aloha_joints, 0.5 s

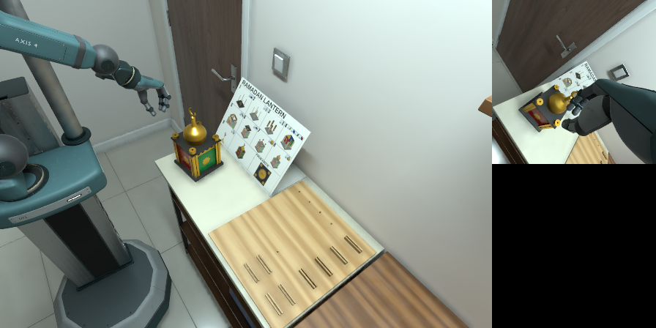R joints -92 -6 130 19 -16, 37 429 337, 17 3 -99, -27 96 -2, 18, tips 15 30 125, 23 63 125, 7 64 125. Torso joints 738. Base. Camera 852 222 943, -56 39 -73, 55 84 3
[-1.613, -0.103, 2.262, 0.337, -0.288, 0.19, 0.015, 0.030, 0.125, 0.023, 0.063, 0.125, 0.007, 0.064, 0.125, 0.738, 0.000, 0.000, 0.000]

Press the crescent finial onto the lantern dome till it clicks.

done
